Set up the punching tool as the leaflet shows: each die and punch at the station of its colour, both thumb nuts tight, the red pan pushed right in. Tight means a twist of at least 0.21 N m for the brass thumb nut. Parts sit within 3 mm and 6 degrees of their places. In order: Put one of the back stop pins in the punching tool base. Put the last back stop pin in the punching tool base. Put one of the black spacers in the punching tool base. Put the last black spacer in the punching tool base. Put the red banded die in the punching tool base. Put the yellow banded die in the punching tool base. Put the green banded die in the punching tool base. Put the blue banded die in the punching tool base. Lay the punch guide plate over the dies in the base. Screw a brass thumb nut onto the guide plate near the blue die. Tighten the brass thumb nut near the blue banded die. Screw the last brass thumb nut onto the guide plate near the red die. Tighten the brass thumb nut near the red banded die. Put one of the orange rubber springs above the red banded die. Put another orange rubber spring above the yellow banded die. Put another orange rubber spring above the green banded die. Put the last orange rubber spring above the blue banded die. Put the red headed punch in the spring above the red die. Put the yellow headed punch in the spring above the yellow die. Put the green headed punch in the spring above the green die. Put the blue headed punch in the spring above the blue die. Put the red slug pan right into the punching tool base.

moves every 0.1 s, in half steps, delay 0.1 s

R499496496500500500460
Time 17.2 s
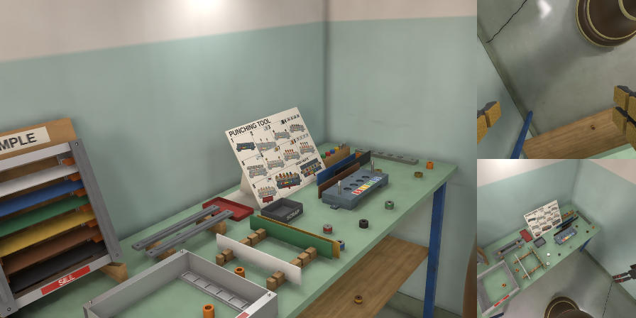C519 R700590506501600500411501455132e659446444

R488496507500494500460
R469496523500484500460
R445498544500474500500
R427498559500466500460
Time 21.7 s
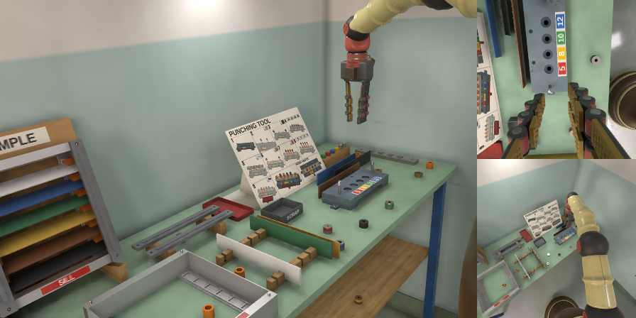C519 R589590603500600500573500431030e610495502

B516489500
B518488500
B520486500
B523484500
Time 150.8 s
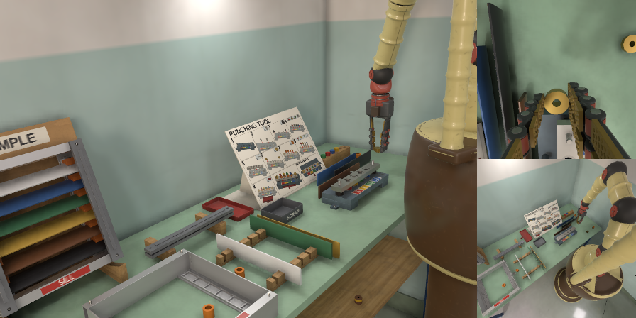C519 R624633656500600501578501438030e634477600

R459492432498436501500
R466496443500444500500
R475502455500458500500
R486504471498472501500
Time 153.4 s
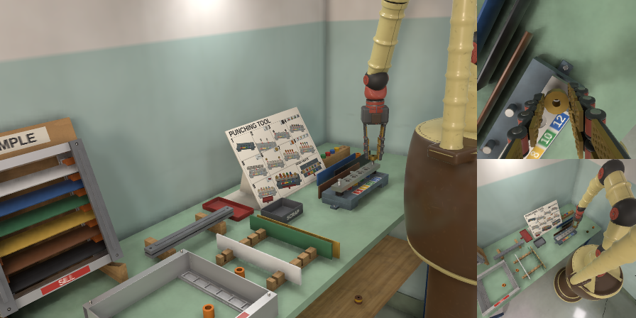C519 R615637640500600500599500487030e627474594

R500506500
hold
hold
R501496498
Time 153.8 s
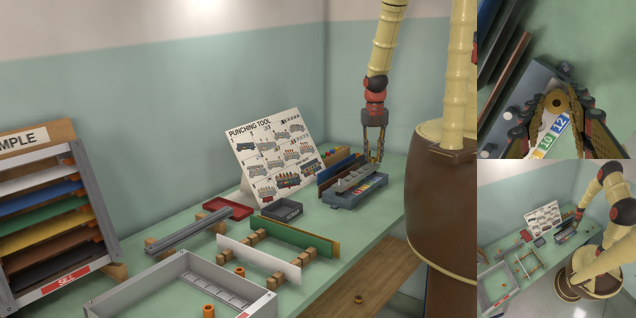C519 R615639640500600500599500487030e627476595

hold
R501498498
R501500498
R501504498500502500500
R501504498500520500500
R501500498500544500500
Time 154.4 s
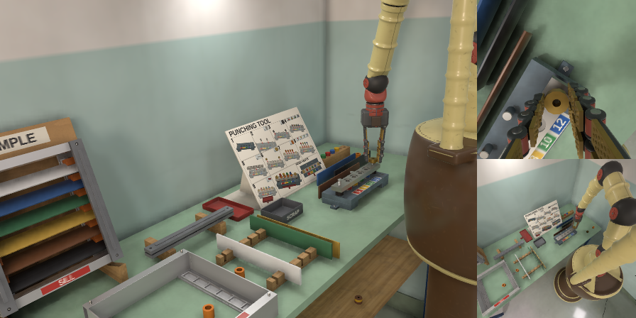C519 R615640640500600500599500485030e627476595

R501500498500574500500
R501500498500596500500
R501500498499608498500
R501500498499610498500
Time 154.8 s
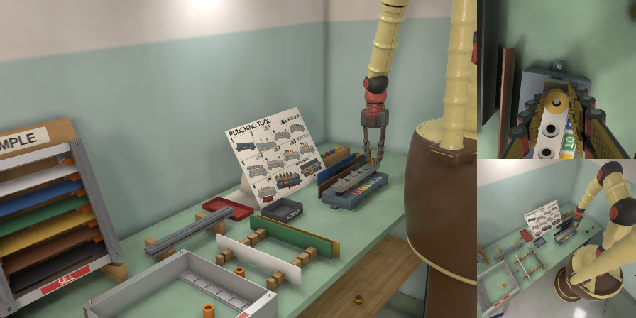C519 R615640640500600500580500441030e627476595

R501500498500610500500
R499500498500610500500
R499500498499608498500
R499500498500608500500
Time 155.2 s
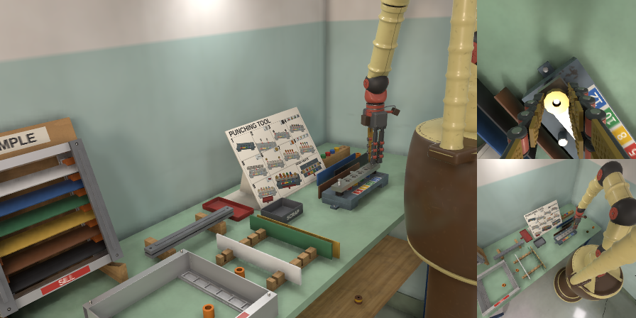C519 R615640640500600500512500401030e627476595

R500500500500610500500
R500500500500610500500
R500500500500610500500
R500500500500610500500
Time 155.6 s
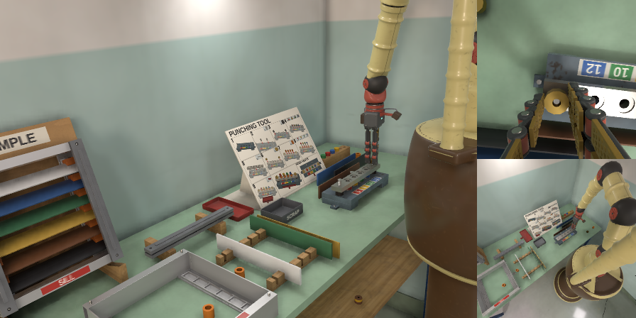C519 R615640640500600500437500422030e627476595

R500500500500610500500
R500500500500610500500
R500500500502610499500
R500500500502610499500
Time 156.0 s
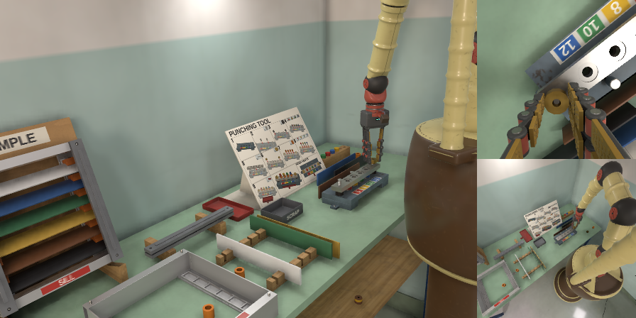C519 R615640639500600500400500492030e627476595

R500500500499610498500
R500500500499610498500
R502500499499608498500
R502500499500608500500
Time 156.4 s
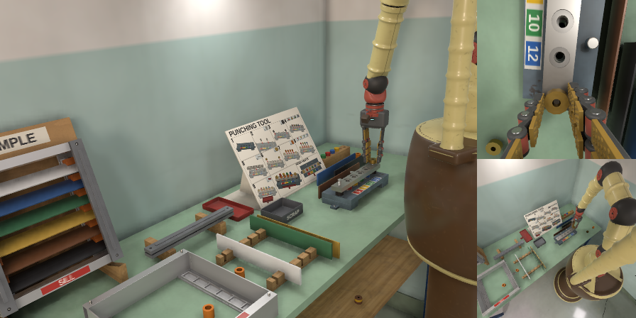C519 R615640640500600500425500567030e627476595

R502500499500610500500
R502500499499610498500
R502500499499610498500
R502500499499610498500
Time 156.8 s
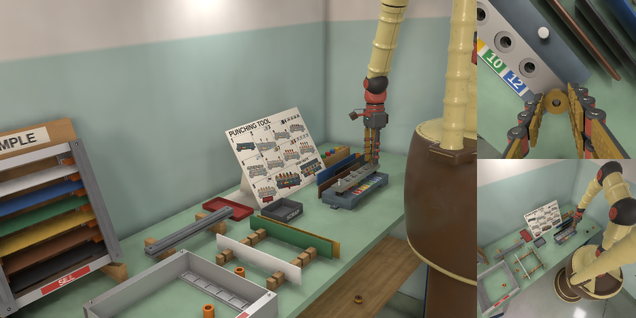C519 R615640640500600500496500600030e627476595

R502500499500610500500
R502500499500606500500
R502500499500586500500
R502500499500562500500
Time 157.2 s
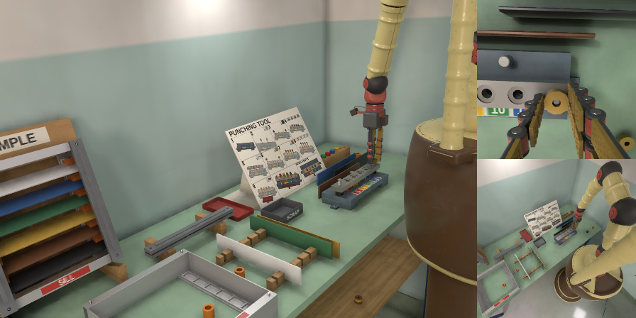C519 R615640640500600500569500573030e627476596

R502500499500534500500
hold
hold
R502500499500500500510
